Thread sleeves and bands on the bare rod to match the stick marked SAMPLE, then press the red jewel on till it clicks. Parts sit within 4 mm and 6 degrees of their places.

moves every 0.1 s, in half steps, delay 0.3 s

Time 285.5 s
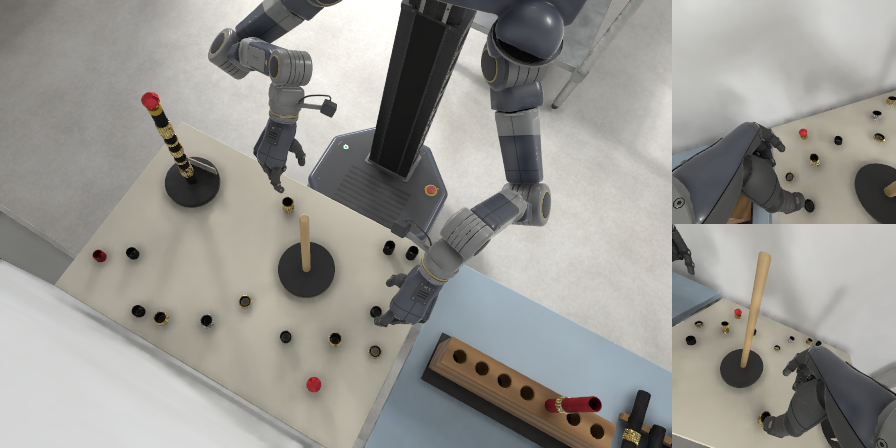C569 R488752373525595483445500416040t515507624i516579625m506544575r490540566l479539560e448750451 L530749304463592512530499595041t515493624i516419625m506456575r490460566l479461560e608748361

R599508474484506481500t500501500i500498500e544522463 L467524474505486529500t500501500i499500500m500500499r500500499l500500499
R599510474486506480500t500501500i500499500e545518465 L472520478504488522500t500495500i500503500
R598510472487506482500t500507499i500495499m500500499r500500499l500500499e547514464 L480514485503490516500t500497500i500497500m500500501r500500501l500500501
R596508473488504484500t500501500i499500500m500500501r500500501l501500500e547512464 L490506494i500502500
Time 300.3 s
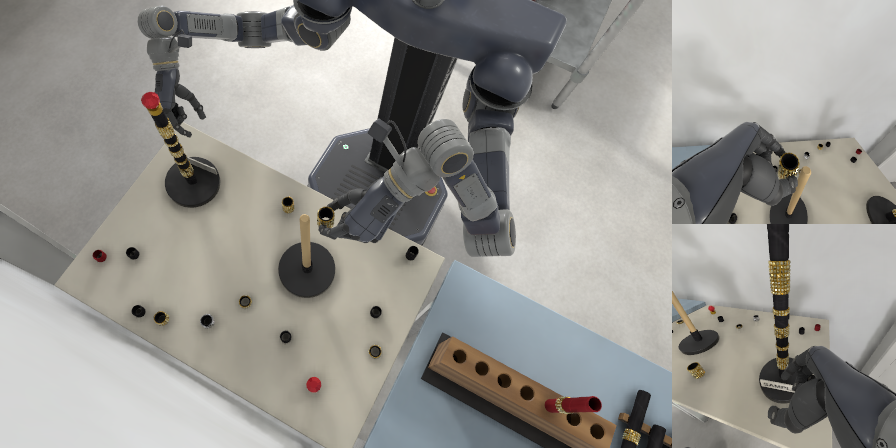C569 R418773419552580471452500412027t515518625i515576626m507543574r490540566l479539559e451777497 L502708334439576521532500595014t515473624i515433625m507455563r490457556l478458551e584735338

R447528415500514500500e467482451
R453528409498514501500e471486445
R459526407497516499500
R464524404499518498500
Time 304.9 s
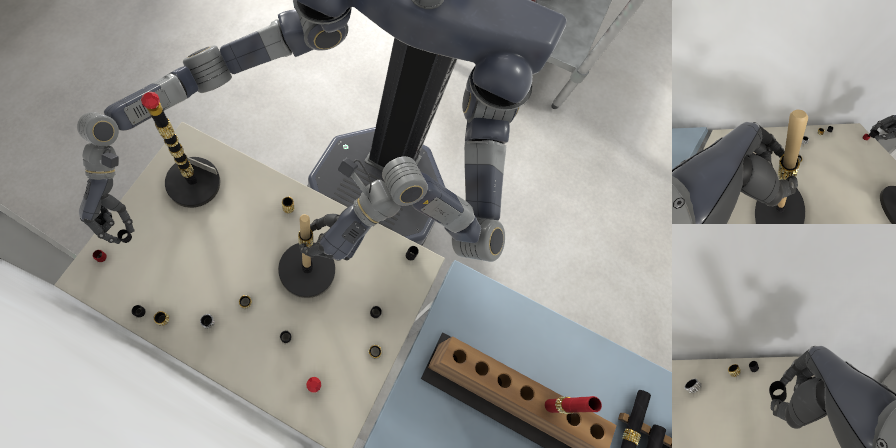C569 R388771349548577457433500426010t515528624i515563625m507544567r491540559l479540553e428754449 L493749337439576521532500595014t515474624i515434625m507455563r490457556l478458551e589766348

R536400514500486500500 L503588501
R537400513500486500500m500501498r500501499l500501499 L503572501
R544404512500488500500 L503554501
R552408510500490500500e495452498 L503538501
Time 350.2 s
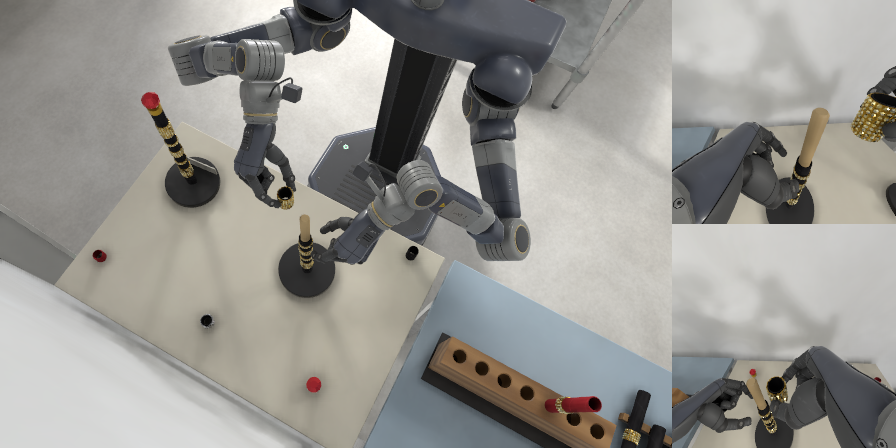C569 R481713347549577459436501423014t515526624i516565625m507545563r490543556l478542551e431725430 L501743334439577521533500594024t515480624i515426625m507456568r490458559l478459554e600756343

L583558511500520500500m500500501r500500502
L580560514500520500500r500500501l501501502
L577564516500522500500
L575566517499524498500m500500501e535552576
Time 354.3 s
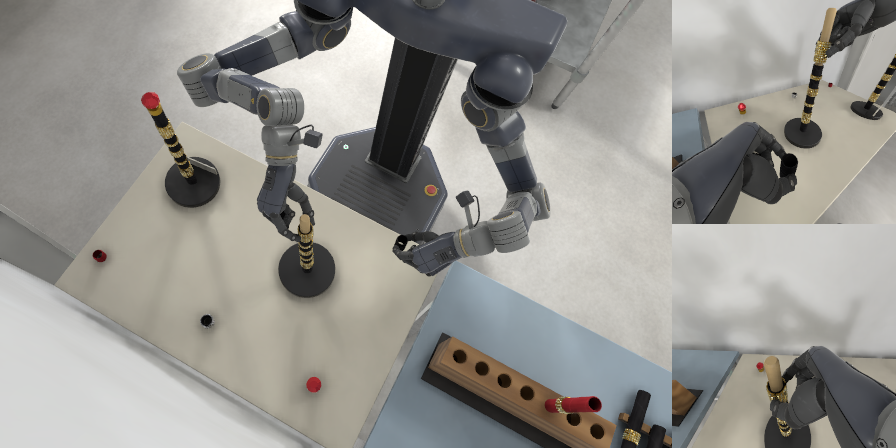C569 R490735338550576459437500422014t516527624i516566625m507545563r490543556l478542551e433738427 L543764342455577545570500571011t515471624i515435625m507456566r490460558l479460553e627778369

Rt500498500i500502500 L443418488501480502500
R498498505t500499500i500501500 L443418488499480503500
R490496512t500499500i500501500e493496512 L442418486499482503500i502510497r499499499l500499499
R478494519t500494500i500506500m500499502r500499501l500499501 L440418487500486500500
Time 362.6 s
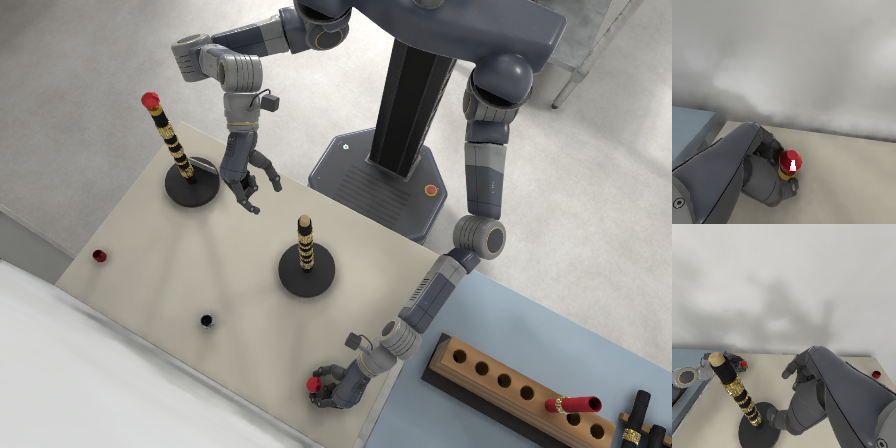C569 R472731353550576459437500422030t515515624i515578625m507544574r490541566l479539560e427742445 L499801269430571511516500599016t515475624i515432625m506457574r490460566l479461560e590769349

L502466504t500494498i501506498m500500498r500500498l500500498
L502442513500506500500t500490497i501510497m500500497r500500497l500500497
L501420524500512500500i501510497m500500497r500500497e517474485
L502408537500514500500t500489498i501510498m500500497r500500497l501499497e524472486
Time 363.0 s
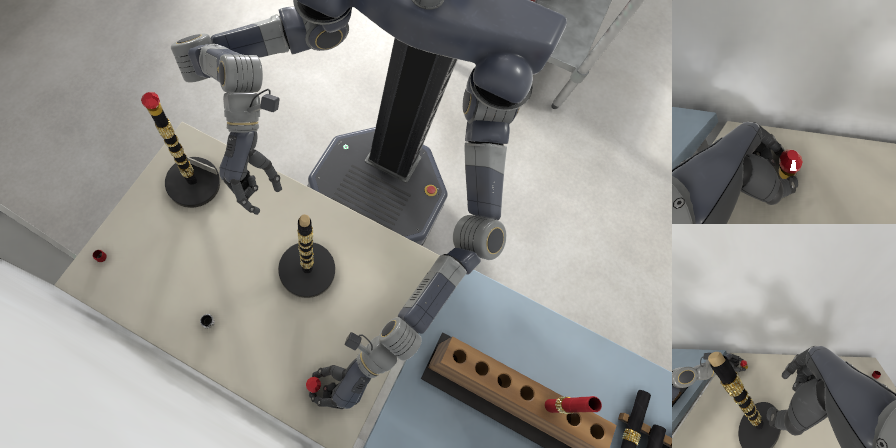C569 R472731353550576460437500422030t515515624i515578625m507544574r490541566l479539560e427742445 L499800269430571511516500599014t515474625i515433626m506457574r490460566l479461560e590768349

L502408550500514500500t501489498m500500497r500500497e524478490
L501412557500514500500m500500497r500500497l501499498e523480493
L503414561500516500500i502510497m500500497r500500497l500500498e521478492
L502416564500516500500e518476491
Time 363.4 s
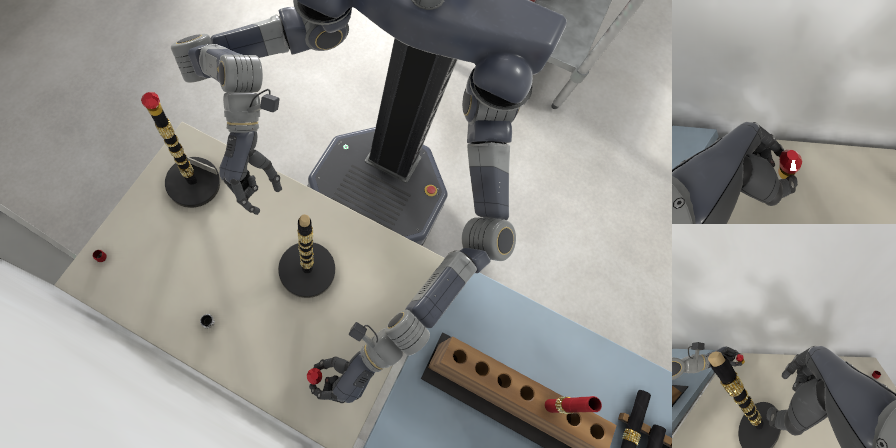C569 R472731353550576460437500422030t515515624i515578625m507544574r490541566l479539560e427742445 L499781275432571517524500597012t515473624i515434625m506456570r490460562l479460556e596763346

L503416565501516502500m500500497r500499497l500500498e513476491
L501418566501516502500e511474490
L503418565500516500500
L501418566500516500500m500499498r500499498l500499498
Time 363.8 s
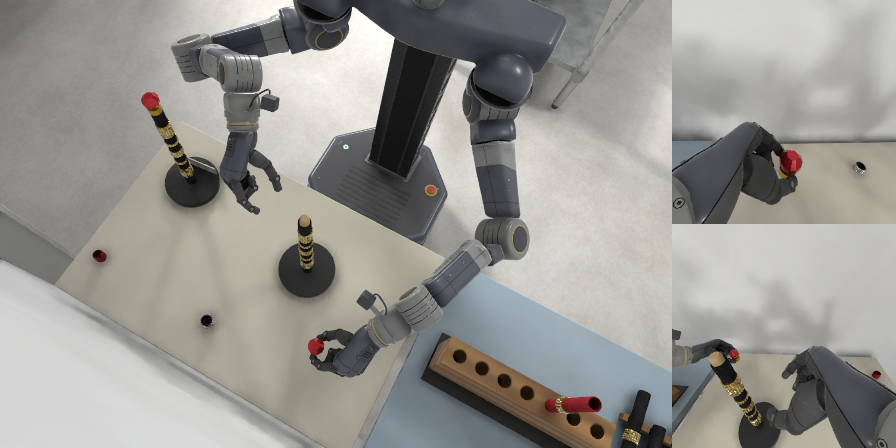C569 R472731353550576460437500422030t515515624i515578625m507544574r490541566l479539560e427742445 L499762289434571524534501594012t515473624i516435625m507456567r490460559l479460554e601758344

L501416566502516499500
L503416565502516499500
L503418565500516500500r499498499e497456488
L501418566500516500500e495454489
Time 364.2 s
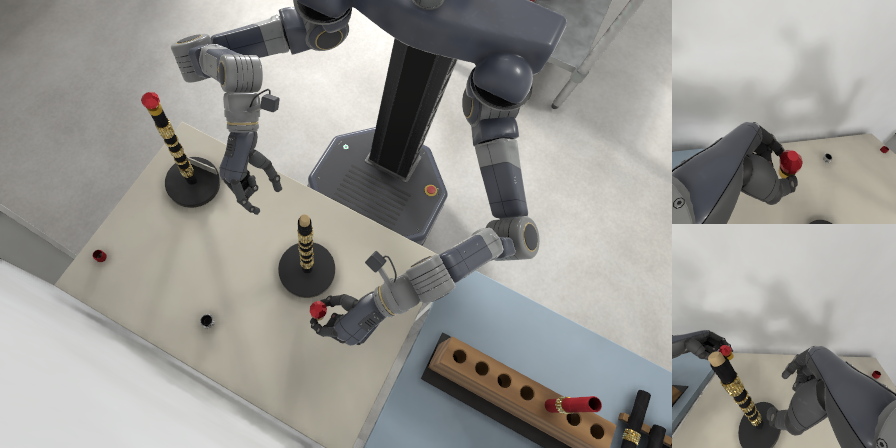C569 R472731353550576460437500422030t515515624i515578625m507544574r490541566l479539560e427742445 L500747302436571530544501590013t515473624i516435625m507456564r490459557l479459552e602753343

L501418566501516502500e490450489
L502422564501516502500
L503430556500512500500
L501448542500510500500
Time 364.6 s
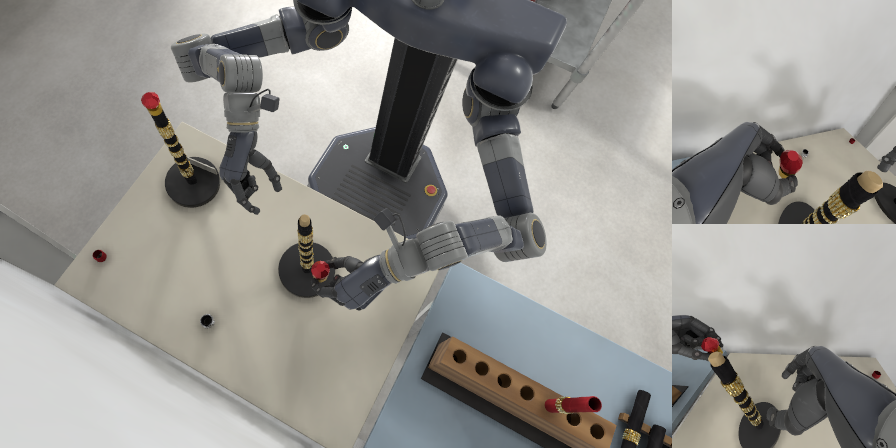C569 R472731353550576460437500422030t515515624i515578625m507544574r490541566l479539560e427742445 L501726318441571539555500583013t515473624i516435625m507455563r490457556l478458551e601741340

L502468526
L502484513
L502494504500502500500
hold
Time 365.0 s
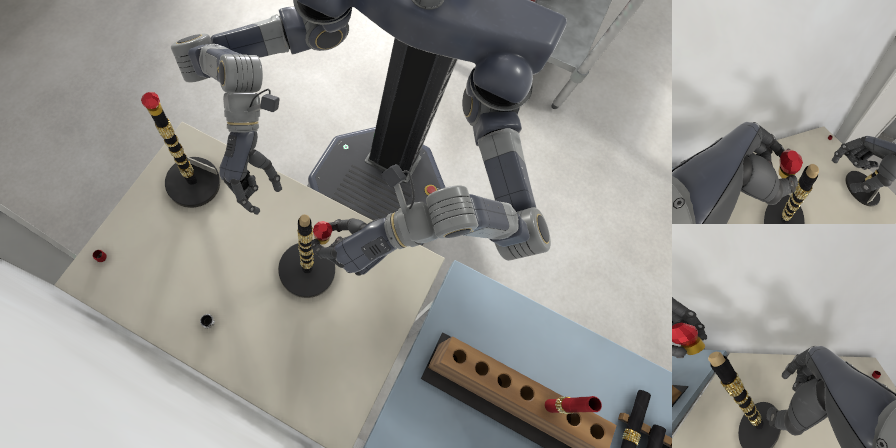C569 R472731353550576459437500422030t515515624i515578625m507544574r490541566l479539560e427742445 L501713328445571543562500579013t515473624i516435625m507455563r490457556l478458551e599734339

L501500502
hold
hold
Rt504502501i500504500m500500501
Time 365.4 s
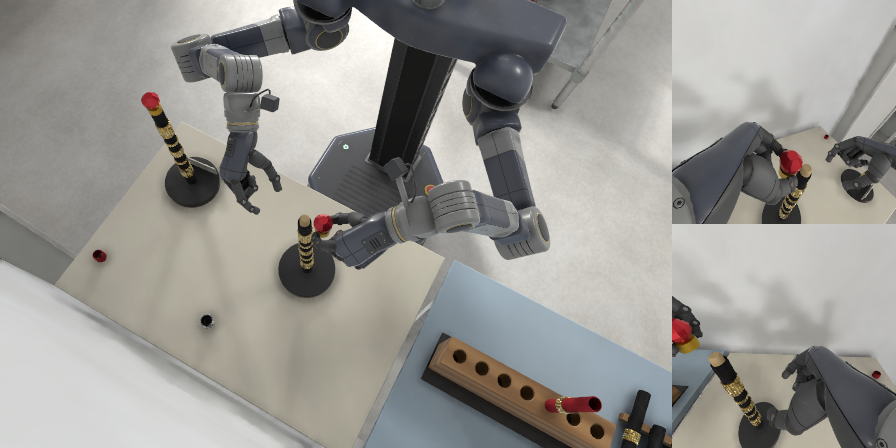C569 R472731353550576460437500422030t515515624i515578625m507544574r490541566l479539560e427742445 L501711330445571544563500578013t515473624i516435625m507455563r490457556l478458551e599733338

Rt529517498i501519499m499499515r500499507l500499501
Rt549539486i505541491m497528546r499507532l499500516
Rt547559468i507551479m497581544r494547553l492520539
Rt519566456i509543474m499602514r494592533l482563536
Rt491553463i507525481m501576486r494590501l482577511
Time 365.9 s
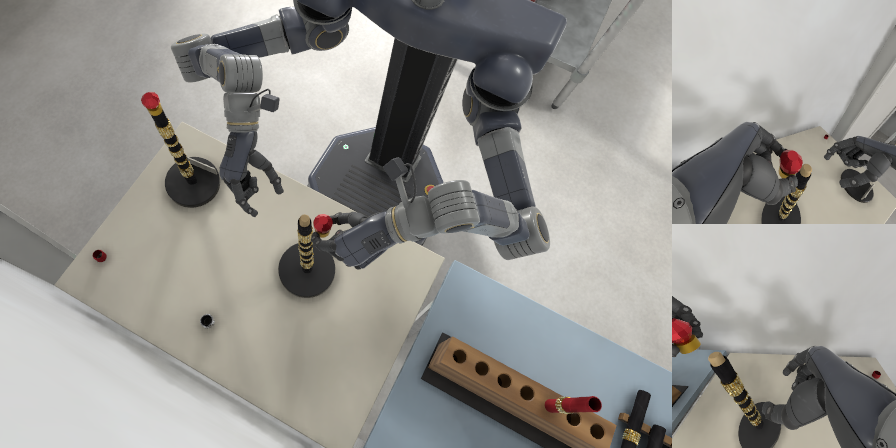C569 R472731353550576460437500422027t534524625i516590625m506542584r490539571l479539561e427742445 L501712330445571544563500578013t515473624i516435625m507455563r490457556l478458551e599733338

Rt485530478i504511489m501531482l487557489
Rt492509494i501500500m500506495l497519491
Rt498493506i494478519m499479512r500495504l499504497
Rt494479513i491445530m499432514r502455517l502484509
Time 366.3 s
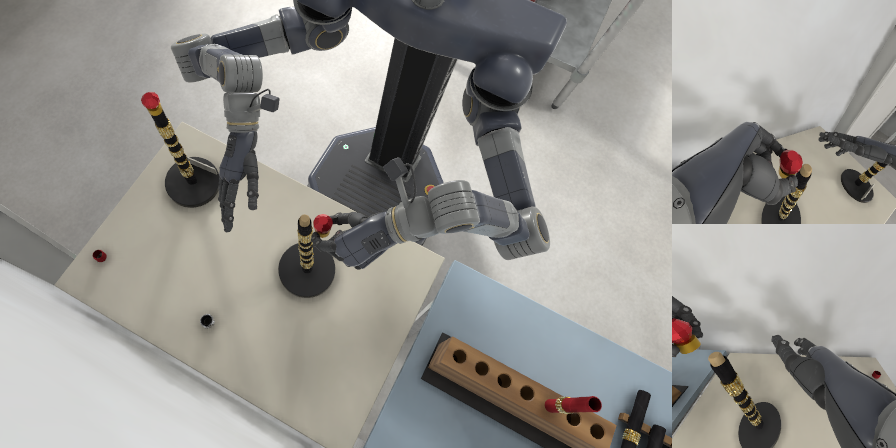C569 R472731353550576460437500422030t565598578i526642599m504645611r483631610l461606598e427742445 L501712330445571544563500578013t515473624i516435625m507455563r490457556l478458551e599733338

Rt483465512i492419523m501404481r505413497l511442506 Lt502489497
Rt471457502i497430507m503425454r507416459l517426479
Rt472463494i501458497m502467455r506451451l514446462
Rt481476495i501485497l509481466
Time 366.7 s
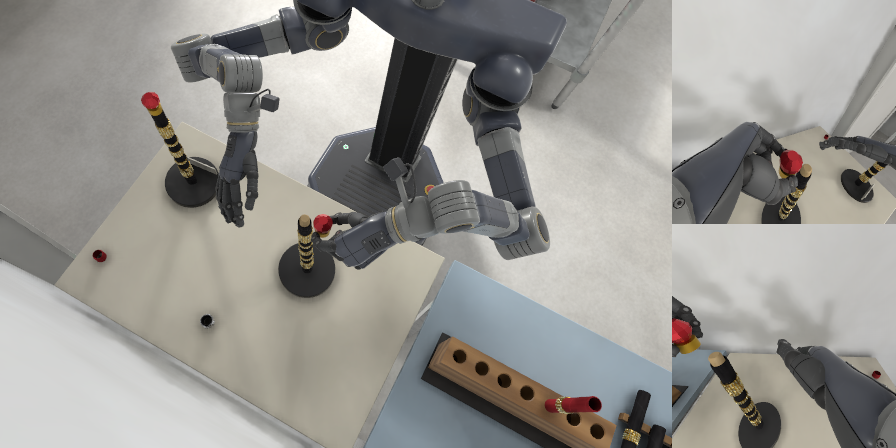C569 R472731353550576460437500422000t551583588i517590628m504577621r485588620l464592603e427742445 L501712330445571544563500578013t516473624i516435625m507455563r490457556l478458551e599733338

Rt491492496m500499493r500498491
Rt497497498r500500494l501499494
Rt498498499i500497499l500500496 L496498506
Rt498498499r500501497l500501497 L486500513
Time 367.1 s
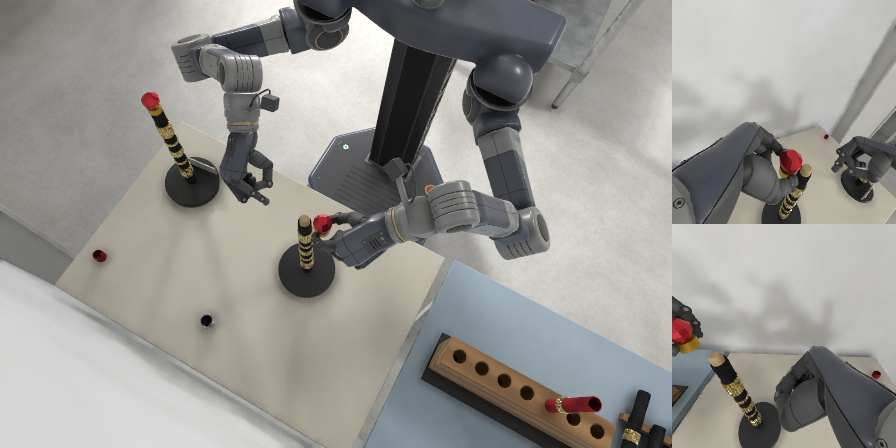C569 R472731353550576459437500422000t524546583i517551625m506544576r490539571l478538564e427742445 L501712330445571544563500578013t516473624i516434625m507455563r490457556l478458551e599733338

Rt499499498l500501498 L478500519
Rt499500498 L473500522
Rt499500499 L474498524
L480498519e488492499
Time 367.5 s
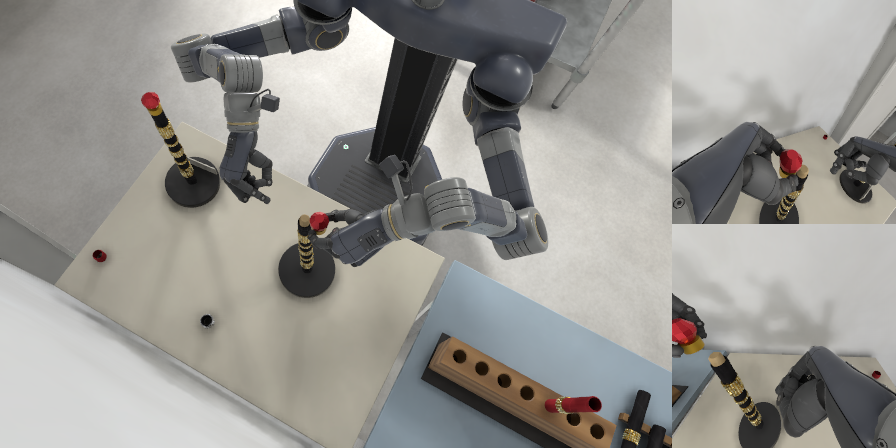C569 R472731353550576460437500422000t522544581i517548625m506543574r490540566l477539560e427742445 L498712332445571544563500578013t516473624i516434625m507455563r490457556l478458551e597733338

L486500513e496492500
L493504508e496502500
L498508505e496510500
L501510502e500508500
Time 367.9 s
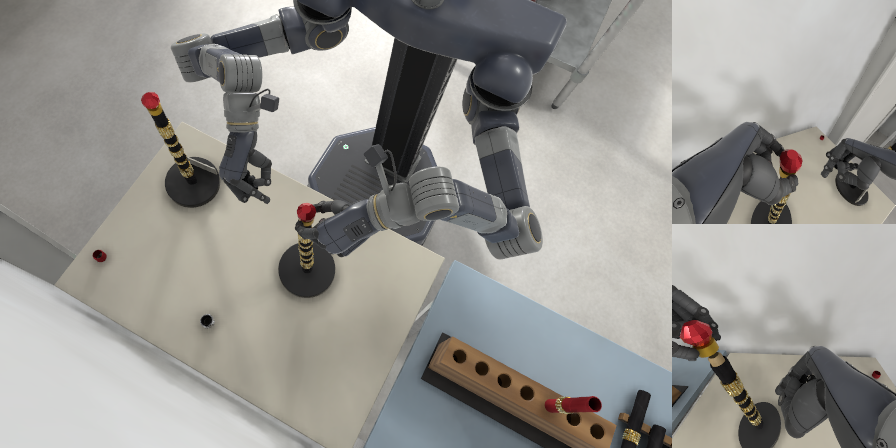C569 R472731353550576460437500422000t521544580i517548625m506543574r490540566l478539560e427741445 L493712336445571544563500578013t517473624i516434625m507455563r490457556l478458551e594731338

R502490499 L503510501
R505476496500496500500 L503510501
R509454487500490500500 L502512504
R512430479499486498500 L501512502
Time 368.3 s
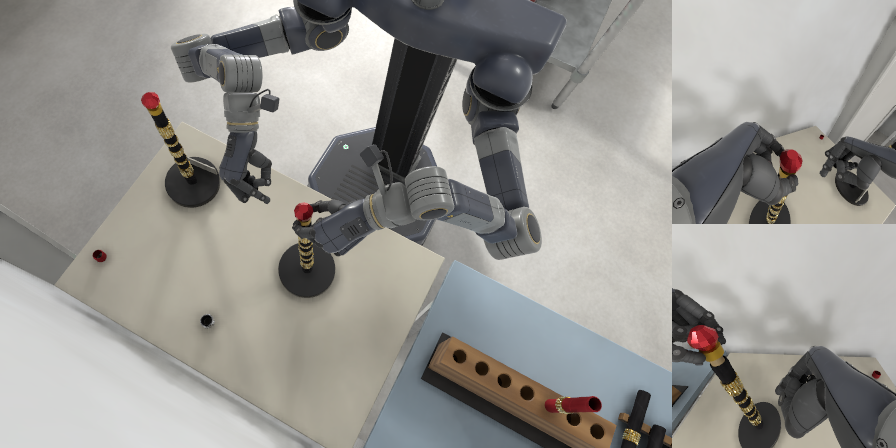C569 R472731353550576460437500422000t521544580i517548625m506543574r490540566l478539560e427741444 L493714336445571544563500578013t517473624i516434625m507455563r490457556l478458551e594733338

R517412472498480496500e510446457
R524406466498474496500e519440448 L503502501e496502500
R534414461497470499500e528446439
R548432457499470503500e537446435
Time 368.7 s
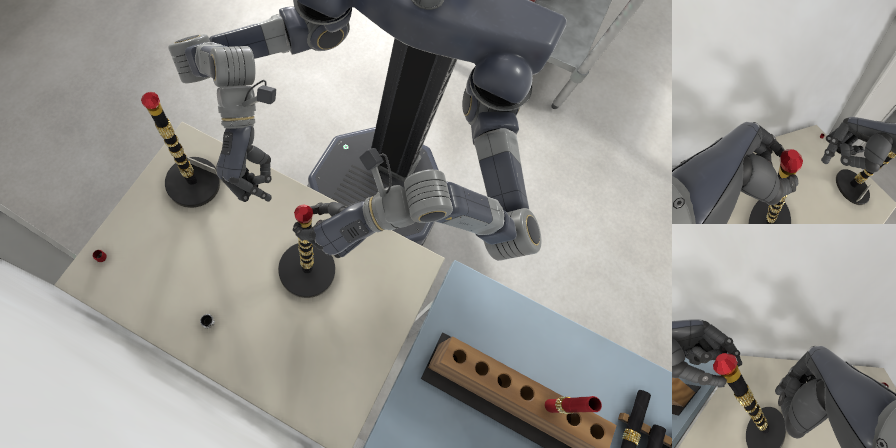C569 R474716348556575465446501416000t521544580i517548625m506543574r490540566l478539560e428732437 L493716336445571544563500578013t517473624i516435625m507455563r490457556l478458551e595735338

R552456461502478504500e537458444 Lt499489497
R545478474501488502500e528474462
R535498485498494501500
R527516491
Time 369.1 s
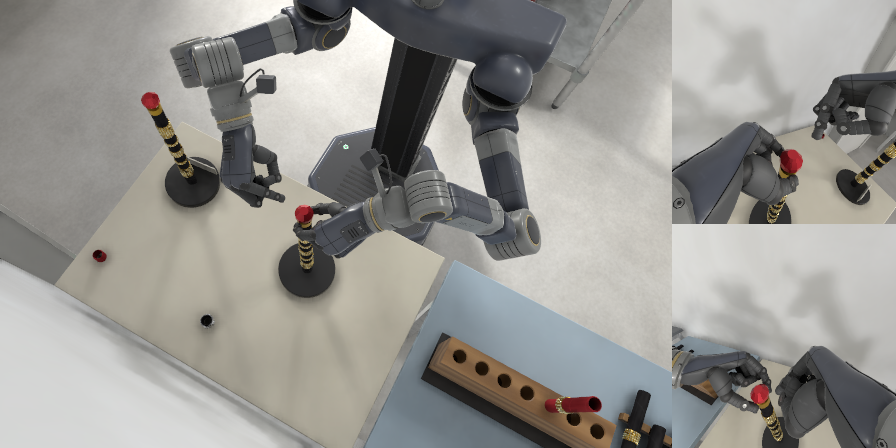C569 R484701340561576478465501406000t521544580i517548625m506543574r490540566l478539560e436720423 L493716336445571544563500578013t517473624i516435625m507455563r490457556l478458551e595735338

R520522495
R509522500
R504522503
R501520502
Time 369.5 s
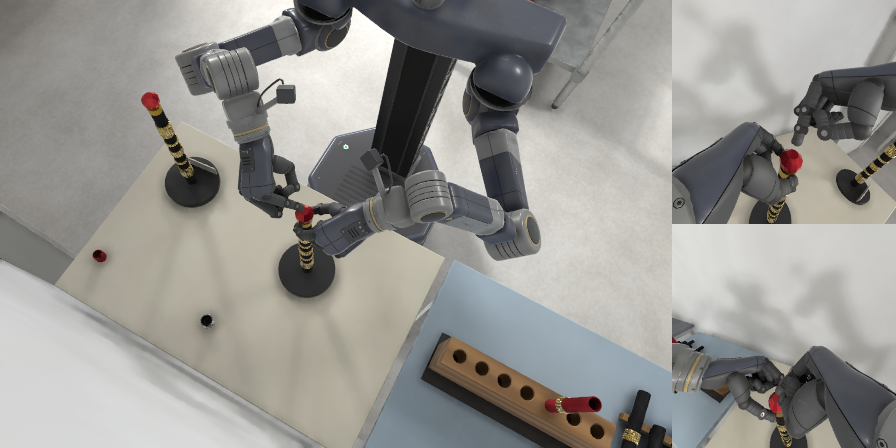C569 R490704337561576479468500405000t521544580i517548625m506543574r490540566l478539560e438720420 L493716336445571544563500578013t516473624i516435625m507455563r490457556l478458551e595735338

R501524502
R501532502
R501538502
R502542504506500504500i499504501
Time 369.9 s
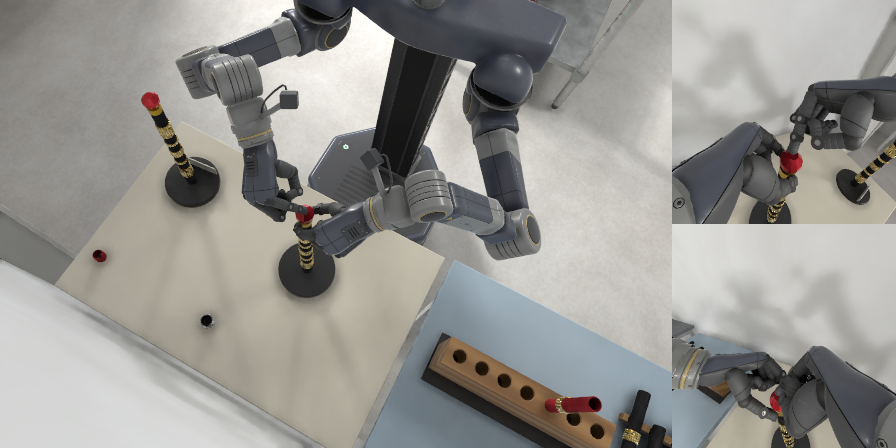C569 R490706337562575478468499405000t521544580i518545623m506543574r490540566l478539560e437723421 L493716336445571544563500578013t516473624i516435625m507455563r490457556l478458551e595735338

R502546504i499505502
hold
R504546503i499504502
Ri498506502
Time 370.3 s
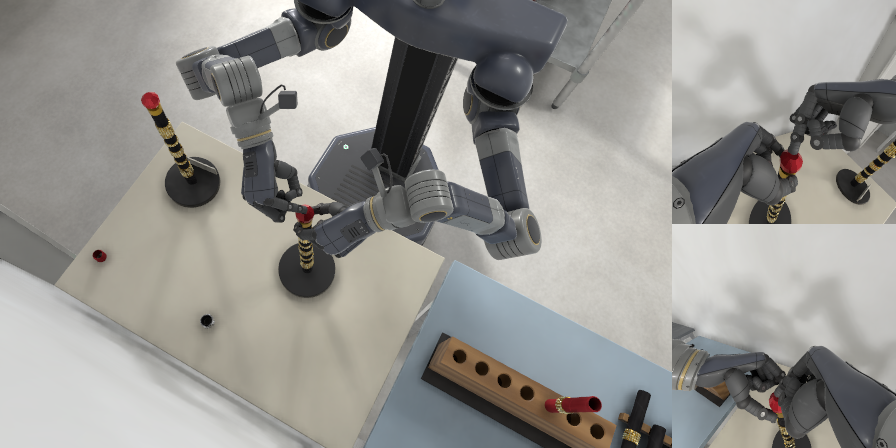C569 R490706336562574476467497406000t521544580i518544623m506543574r490540566l478539560e436725421 L493717336445571544563500578013t516472624i516434625m507455563r490457556l478458551e595735338

Ri498508503
R503538501i498507502
R503524501i498508503
R502506504i497510503e502486499
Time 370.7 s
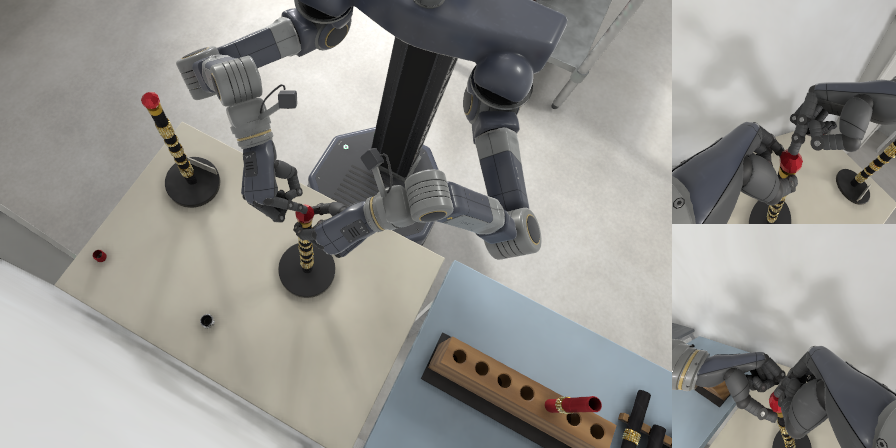C569 R490706337563574476467497406000t521544580i518544623m506543574r490540566l478539560e436725421 L493717336445571544563500578013t516472624i516434625m507455563r490457556l478458551e595735338

R496486506e504476498
R476478510i497508502e498480505
R452478519i499502500e487494520 L501498502
R429486528i500497499e478504533
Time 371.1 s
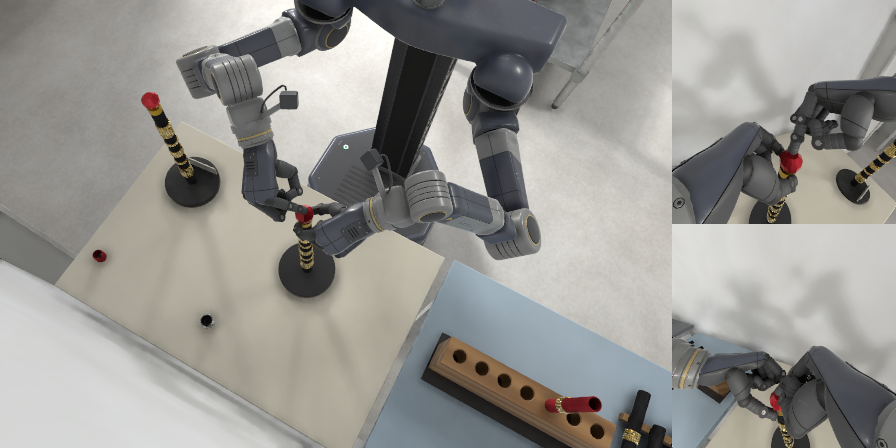C569 R489705337561576479467500405000t521544580i517550625m506543574r490540566l478539560e437722421 L493717336445571544563500578013t516473624i516435625m507455563r490457556l478458551e595735338

R419492531 L501496502
R428492526i500499500 L501494502
R450494520 L501492502
R472498511
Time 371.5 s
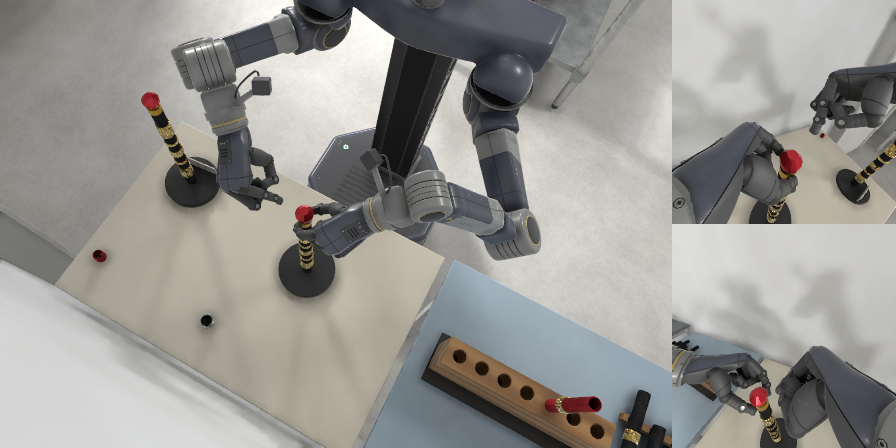C569 R475702342561576479467500405000t521544580i517547624m506543574r490540566l478539560e433722427 L493716336445571544563500578013t516473624i516435625m507455563r490457556l478458551e595735338

hold
hold
hold
Lt503489497i501509498
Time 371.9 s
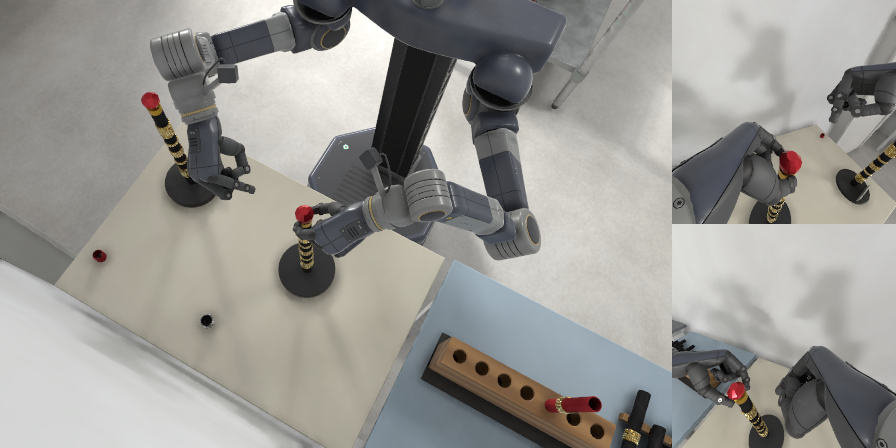C569 R467701344561576479468500405000t521544580i517548624m506543574r490540566l478539560e432722429 L493716336445571544563500578013t514473624i516435625m507455563r490457556l478458551e595734338

hold
hold
R504498503
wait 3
L503500501t501494499i500504499
L503502501t499500500i500501500
Lt500502500i500499500
Lt500503500i500497500
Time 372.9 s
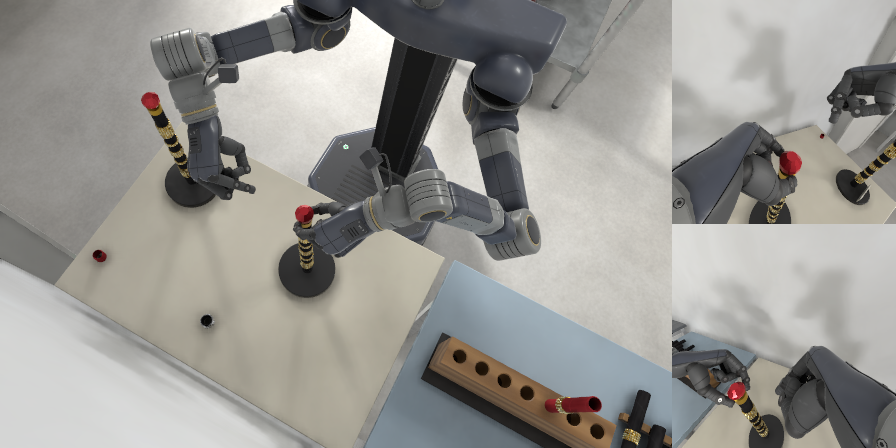C569 R468701344561577479468500405000t521544580i517548625m506543574r490540566l478539560e432722429 L493716336445571544563500578013t515473624i515435625m507455563r490457556l478458551e595735338

L501502502t500503500i500497500
hold
Li500498500m500501504r500501502l500501501
R501500502 L503500501t500503500i500496500m500502507r500502506l501502506
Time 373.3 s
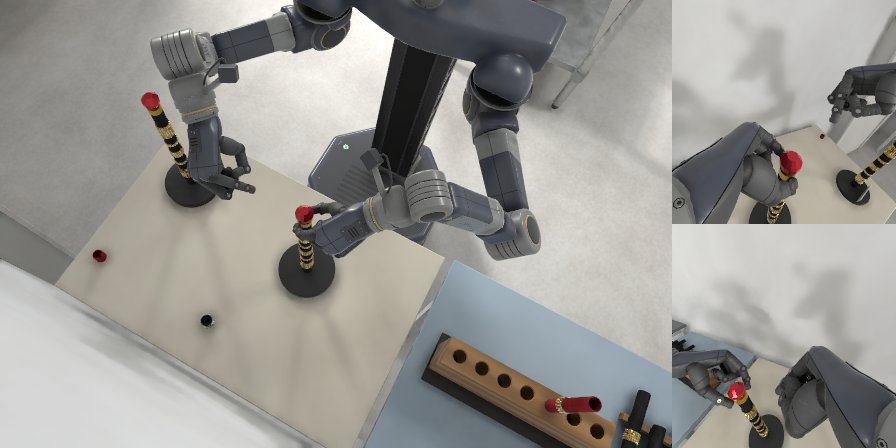C569 R468701344561577479468500405000t521544580i517548625m506543574r490540566l478539560e432722429 L493716336445571544563500578018t515476624i515432625m507455563r490457556l478458551e595735338

L514500493t500509500i500489500m500502507r500501505l500501504
L527498482m500500506r500503504l500501503
L546496466t501506500m500499504r500502504l501501503
L562496454m500499503e536508505
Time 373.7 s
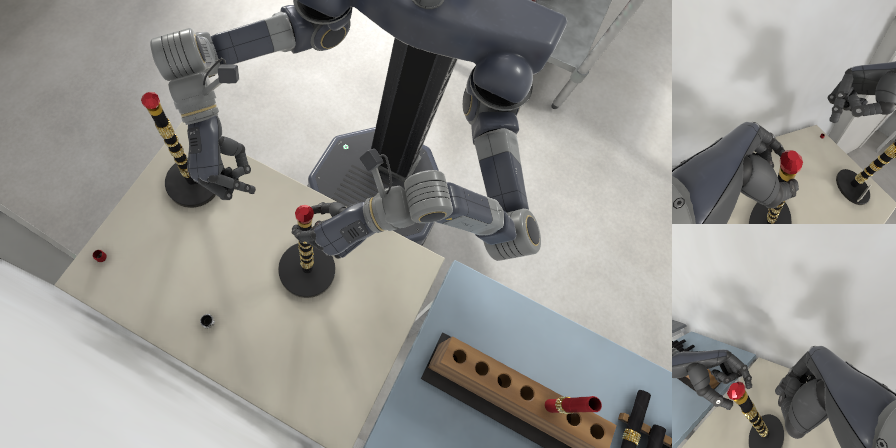C569 R468701344561576479468500405000t521544580i517548625m506543574r490540566l478539560e432722429 L494716335445571544563500578024t514480624i515426625m507457569r490459560l478460555e595735338

L570496448e538506506
L570492448r500499502l500500502e534502506
L554494460e522502505
L532496475e512500503
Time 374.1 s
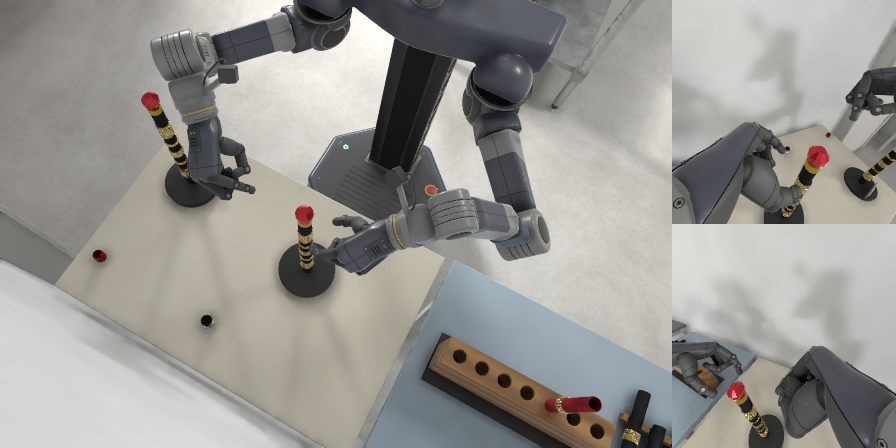C569 R468701344561577479468500405000t521544580i517548625m506543574r490540566l478539560e432722429 L504716327445571544563500578033t515486624i515420625m507457574r490461564l479461558e601737339

L515498490
hold
hold
hold
